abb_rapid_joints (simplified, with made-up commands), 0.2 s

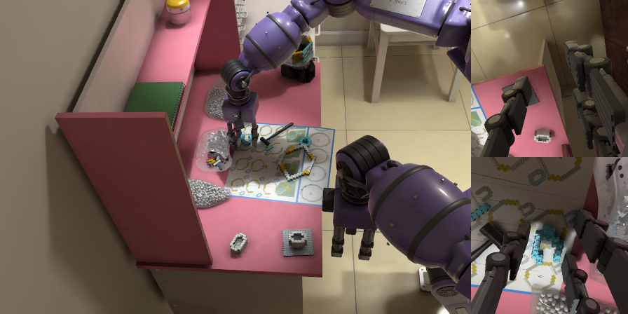R joints 127 55 -112 69 -68 64 -48, 730 -179 24, 0 0 -100, 99 -14 0, 44. L joints 131 107 -83 131 107 -89 49, 448 280 221, 0 0 -100, 7 100 0, 44. Torso joints 291. Camera 530 787 1074, 16 -64 -75, -99 -11 -12
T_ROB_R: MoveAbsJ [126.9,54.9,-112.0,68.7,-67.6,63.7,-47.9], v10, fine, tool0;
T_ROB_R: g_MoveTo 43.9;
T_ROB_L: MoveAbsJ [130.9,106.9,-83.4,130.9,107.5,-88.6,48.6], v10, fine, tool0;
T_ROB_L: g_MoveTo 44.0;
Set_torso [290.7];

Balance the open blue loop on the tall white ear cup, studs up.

T_ROB_R: MoveAbsJ [126.9,54.9,-112.0,68.7,-67.6,63.7,-47.8], v10, fine, tool0;
T_ROB_R: g_MoveTo 33.0;
